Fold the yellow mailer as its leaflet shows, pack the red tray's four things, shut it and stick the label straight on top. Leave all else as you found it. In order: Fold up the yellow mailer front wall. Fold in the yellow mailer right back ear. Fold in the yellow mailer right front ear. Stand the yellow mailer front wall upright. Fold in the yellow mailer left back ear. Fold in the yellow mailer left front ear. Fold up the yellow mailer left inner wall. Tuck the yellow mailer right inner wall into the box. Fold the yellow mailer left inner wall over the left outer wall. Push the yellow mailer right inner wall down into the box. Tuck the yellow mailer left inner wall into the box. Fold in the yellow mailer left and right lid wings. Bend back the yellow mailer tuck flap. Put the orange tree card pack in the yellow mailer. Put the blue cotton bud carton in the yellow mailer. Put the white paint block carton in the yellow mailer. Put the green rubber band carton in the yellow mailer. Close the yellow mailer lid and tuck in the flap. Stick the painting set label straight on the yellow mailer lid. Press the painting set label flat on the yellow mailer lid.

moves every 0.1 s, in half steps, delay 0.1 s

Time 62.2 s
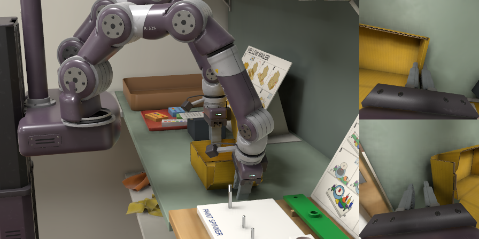C516 R534644598491588547485452587026e503536581 L522640672501600500482500598010e485525680

hold
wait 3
R498498499
hold
hold
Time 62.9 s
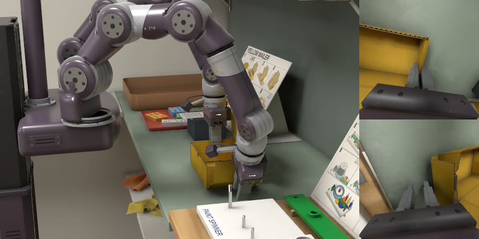C516 R534644597492588547485453587026e503536581 L522640672501600500482500598010e485525680

hold
R499476517
R498452532
R495446545
R492458551
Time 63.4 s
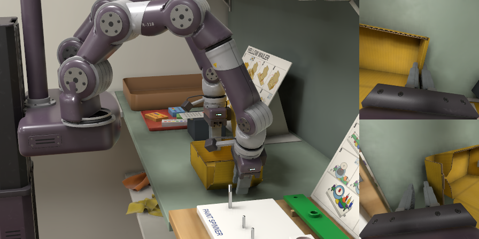C516 R533640600492588546484453587026e502531584 L522640672501600500482500598010e485525681

R493470553
R491480552
R492488551
R492494545
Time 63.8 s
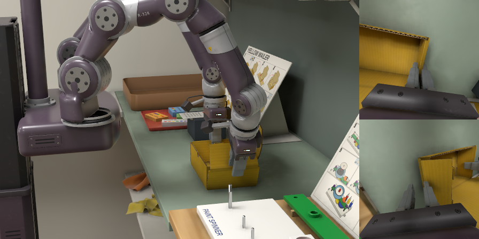C516 R532633611492588546485453587026e498525591 L522640672501600500482500598010e485525680

R495502535
R497506523
R498506512
hold
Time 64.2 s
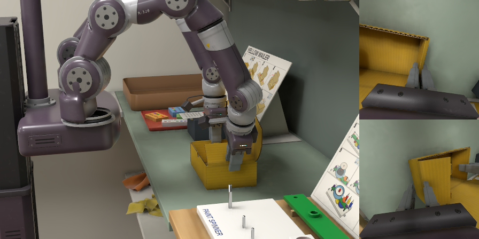C516 R530633618492588546485453587026e498524595 L522640672501600500482500598010e485525680

hold
R499508507497500500500
R498512509496500499500
R498516512491500498500
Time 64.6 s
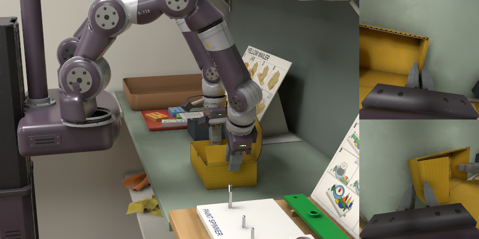C516 R530633618492588546485453587026e498524595 L522640672501600500482500598010e485525681

R498520512486500499500
R498518512476500498500
R497514510467500496500
R497506510463500495500
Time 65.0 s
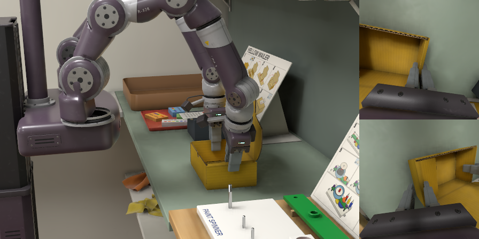C516 R530634620493593537484462591026e497523599 L522640672501600500482500598010e485525680

R497498513459500493500
R497502513459498493500
R498508512459498493500
R499512504458500494500
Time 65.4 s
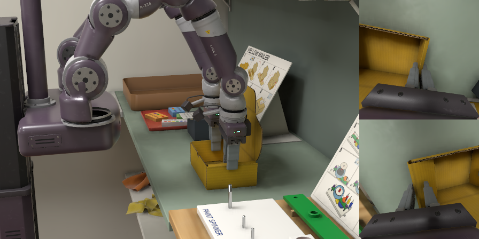C516 R529635622498599511483489598026e495519610 L522640672501600500482500598010e485525680

R501510498461500494500
R503508490475500495500
R503506487491500498490
R502504488509500502490
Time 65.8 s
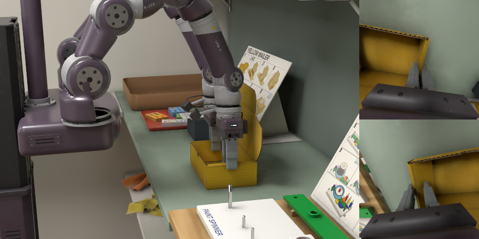C516 R530636622502599487483513598026e495520619 L522640672501600500482500598010e485525680

R501502493517500504476
R500504497520500504500
R500502500516500503500
hold
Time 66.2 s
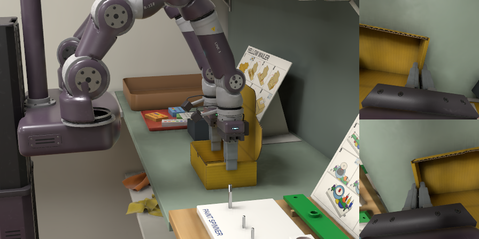C516 R530636621501600497482503598008e496519615 L522640672501600500482500598010e485525681

R501504498502502501500
hold
hold
hold
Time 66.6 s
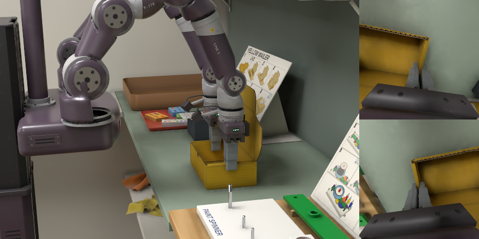C516 R530636621500600500482500598008e496519614 L522640672501600500482500598010e485525680

hold
R501512498500500500508 L497518500500500500508
R501520498
R501530498
R500534500502500501508 L497520500
R498530499
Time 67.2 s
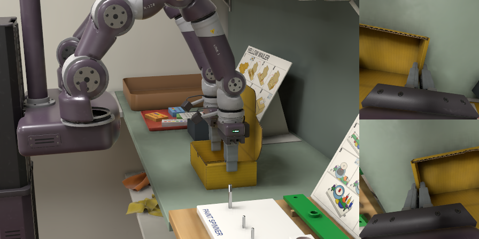C516 R530638621501600500482500598009e497520614 L522640672501600499482501598011e485525681

R498524499 L497522500
L497524500
L497522500
R498512499 L497516500500500503500
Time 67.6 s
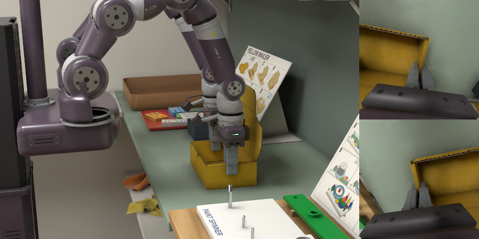C516 R530640621501600500482500598010e498522614 L522640672501600500482501598011e485525680

R498506499 L497510500
L497508500500500503508
hold
hold
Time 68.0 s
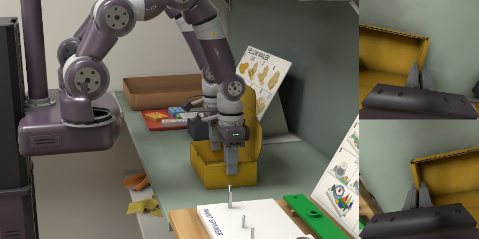C516 R530640621501600500482500598010e497521614 L522640672501600500482501598011e485524681

hold
hold
R500498500499500502511 L497502500502500501510
R499488502 L497490500502500501509
R499460502 L499460502
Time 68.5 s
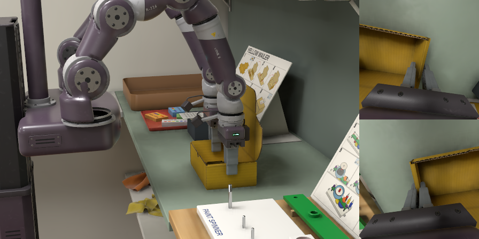C516 R530639621501600500482500598012e497521614 L522640672500600500482500598021e485525680

R496440502 L497440500
R495454503 L496454499
R496486505502500501480 L497486495500500500490
R500510503 L500510497500500500490
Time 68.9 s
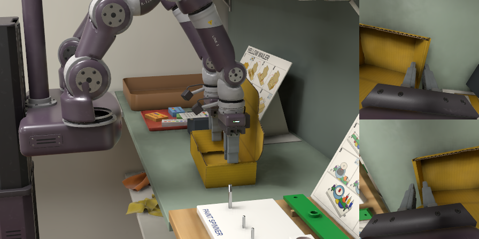C516 R530631622501600500482500598021e492515613 L522631671501600500482500598020e481519681

R501520506 L504520495498500499493
R498522506 L501522496498500499494
R496522505 L499518494497500497494
R495518503 L501510493496500499495
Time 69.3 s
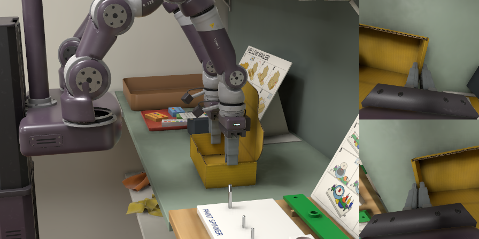C516 R530633622500600500482500598007e494517613 L522635672500600502482498598011e482521680

L502504491494500501495
R496516502502502501500
hold
hold
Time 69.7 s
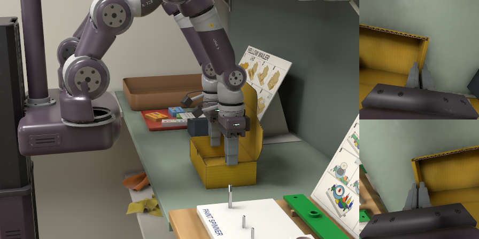C516 R530633622501600499482501598007e494517614 L522637672500600502482498598010e483522680

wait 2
R497506503 L502508494
R497496503 L500518497
R497486500 L500520497
R497480500 L498514496500500500512
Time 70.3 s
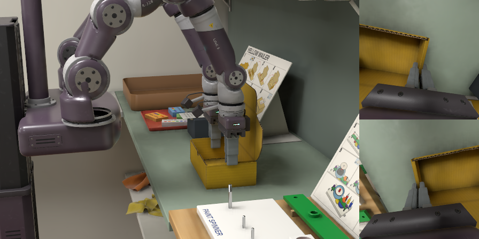C516 R530633622500600500482500598007e494517614 L522639672500600500482500598010e484523681

R494482501 L497508497
hold
hold
L499496502
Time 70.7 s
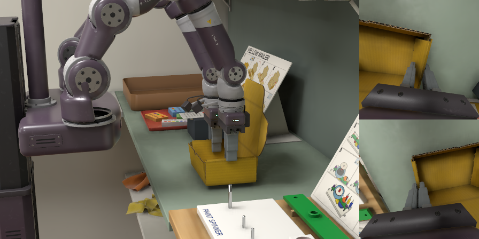C516 R530630622500600501483499599007e492515613 L522640671500600500482500598022e485525680

L499464502
L496434502
L493448499
R497498500 L495478496
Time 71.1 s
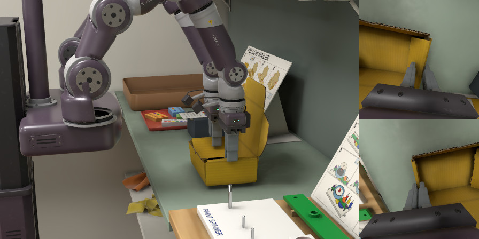C516 R530631622500600501483499598006e492515613 L522634672500600500482500598022e482520681

hold
hold
hold
hold
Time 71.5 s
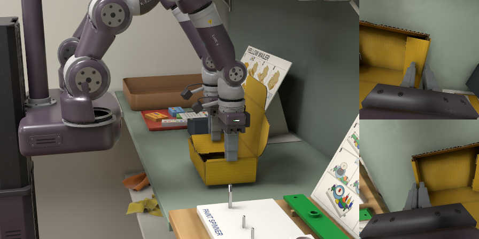C516 R530631622500600500482500598006e493515613 L522631671500600500482500598022e480519681

L496498499
hold
R497498500 L496498499
R496498502 L494498501
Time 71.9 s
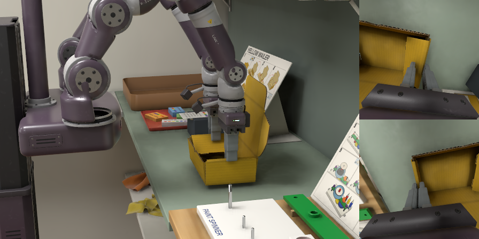C516 R530631622500600500482500598006e493515613 L522631671500600500482500598022e480519681

hold
hold
hold
hold
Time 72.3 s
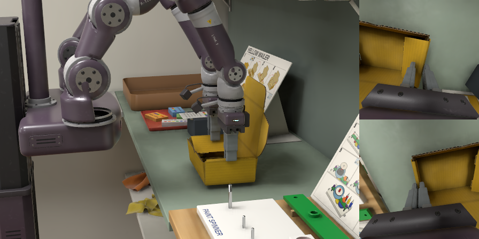C516 R530630622500600500482500598006e492515613 L521631671500600500482500598022e480518681

hold
hold
hold
hold
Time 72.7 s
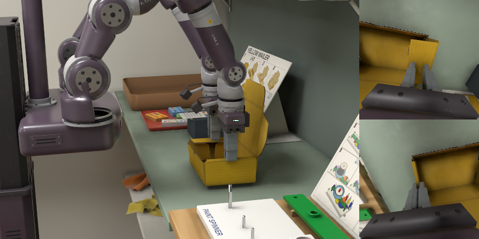C516 R530630622500600500483500598006e492515613 L521631671500600500482500598022e480518681

hold
R498508499
R498516499
R498520499
R498520499
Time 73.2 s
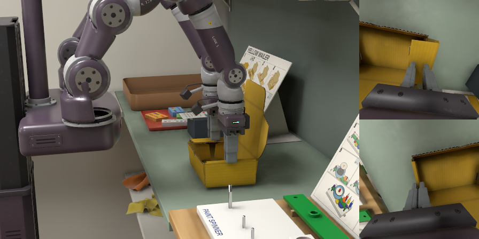C516 R530632622500600501483499598006e493516613 L521631671500600500482500598022e480518681

hold
R498514499
hold
hold
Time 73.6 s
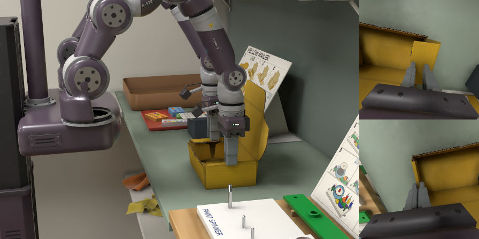C516 R530633622500600500483500598006e494517613 L521631671500600500482500598022e480518681

R498516499500500500508
hold
R498518499
R498518499499500502508
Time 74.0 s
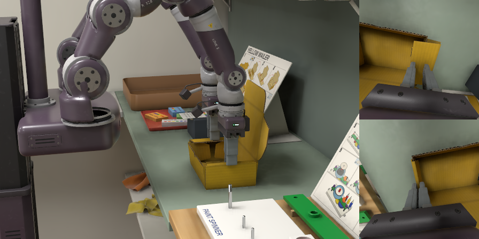C516 R530633622500600500483500598007e494517613 L521631671500600500482500598022e480518681

hold
hold
hold
hold
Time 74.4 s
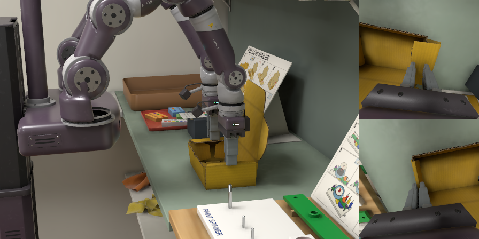C516 R530633622500600500483500598007e494517614 L521631671500600500482500598022e480518681

R498512499500500500490
R497508497500500500512
hold
hold
R497506500
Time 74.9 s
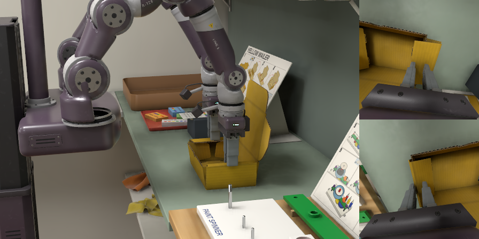C516 R530633622500600500483500598019e494517613 L521631671500600500482500598022e480518681

R497508500497500500500
R497516500486500499500
R497524500473500496500
R497524497477500497500
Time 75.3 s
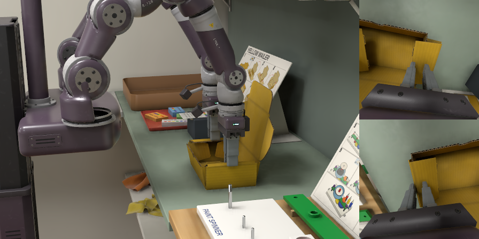C516 R530633622501600496483504598019e494517615 L521631671500600500482500598022e480518681

R498524493493500499481
R498524493510500503500
R497524495521500506500
R495526496521500506500
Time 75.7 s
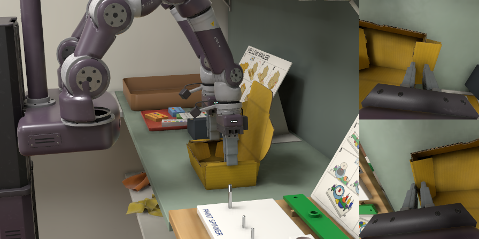C516 R530634622503599488483512598013e494518618 L521631671500600500482500598022e480518681

R497526497516500505500
R497526497510500503500
hold
hold
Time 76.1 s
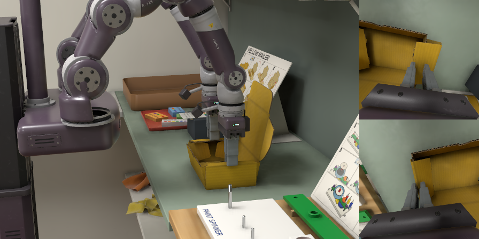C516 R530633622501600500482500598010e495517613 L521631671500600500482500598022e480518681

hold
hold
hold
hold
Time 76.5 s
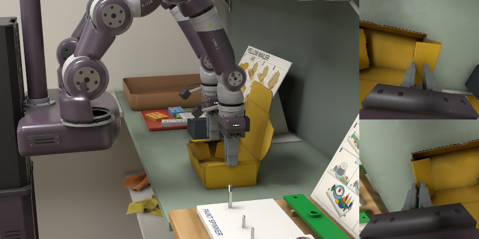C516 R530633622501600500482500598010e495517613 L521631671500600500482500598022e480518681

hold
hold
hold
hold
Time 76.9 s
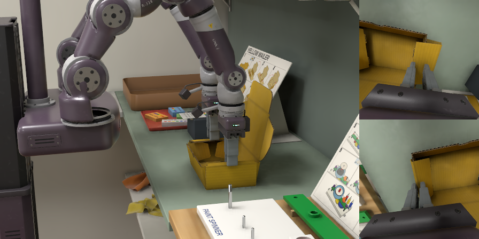C516 R530633622501600500482500598010e495517613 L521631671500600500482500598022e480518681

hold
hold
hold
hold
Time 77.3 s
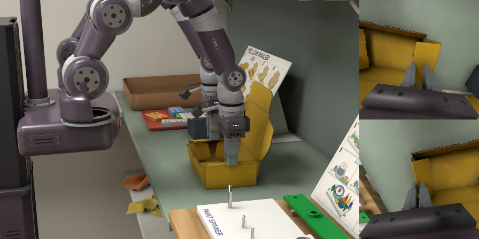C516 R530633622501600500482500598010e495517613 L521631671500600500482500598022e480518681

R496522499 L503466497500506500500
R496516499 L502436494500514500503
L503446490500540500503
L503476487500568500512
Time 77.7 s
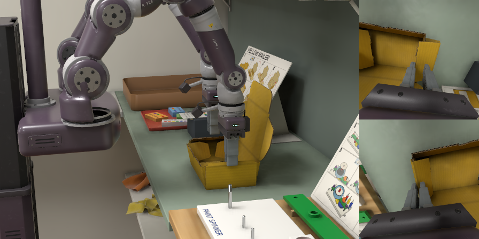C516 R530633622501600501482500598010e494517613 L521625670501600500487500599025e477515681

L504494485502582501500
L504498485500584503513
L503498484500584503500
L503496484500584500513
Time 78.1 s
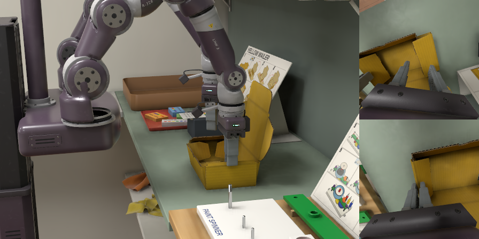C516 R530633622501600501482499598009e494517613 L521622668500600500539500592050e476514680

L501496486500584500500
L503498487500586500525
L503498487502586501500
L503498487502578501500
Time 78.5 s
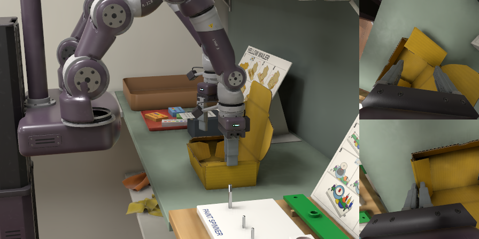C516 R530633622501600501482499598009e494517613 L522621664500600500585500552088e476514678

L502498491500550500500
hold
hold
hold
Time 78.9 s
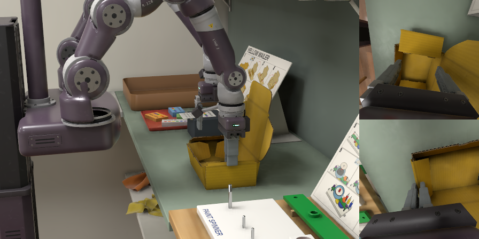C516 R530633622501600501482499598009e494517613 L522621663500600500599500517088e476514677

hold
hold
L503500500
hold
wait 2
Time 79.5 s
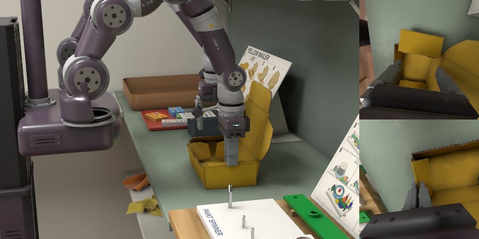C516 R530633622501600501482500598009e494517613 L523621663500600500598500518088e476514677

L500540500
L499576502500500500504
L496568515
L494532529
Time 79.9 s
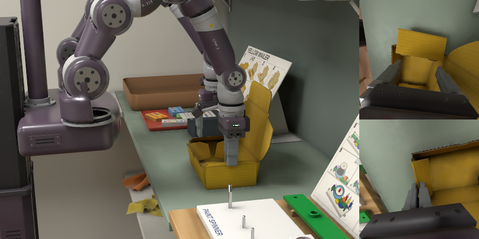C516 R530633622501600501482500598009e494517613 L523629663500600500598500518092e479519676

L492502535
L493490533
L496492527
L496502520
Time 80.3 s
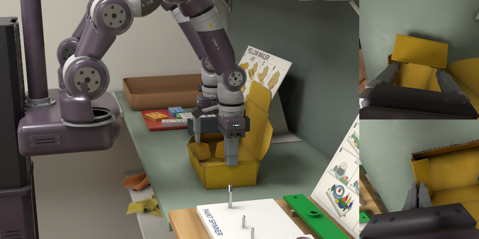C516 R530633622501600501482500598009e495517613 L521631669500600500598500518092e480519680

L497512510
L499520504
L500518500
L501510498
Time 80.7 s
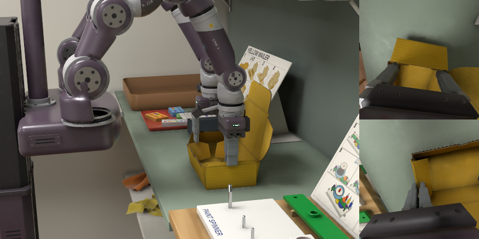C516 R530633622501600501482500598009e494517613 L521633672500600500598500518092e481520681

L500512500500500500500
L500514500500500500484
L498514499
L498516499500500500472
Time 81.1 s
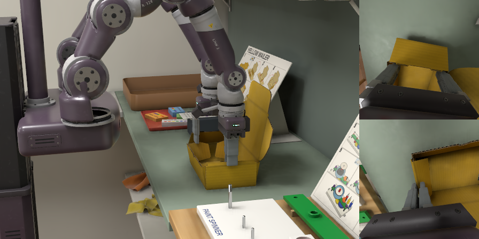C516 R530633622501600501482500598009e495517613 L521634672500600500598500518091e481520681

hold
R497516500499502502500 L490516500
hold
hold
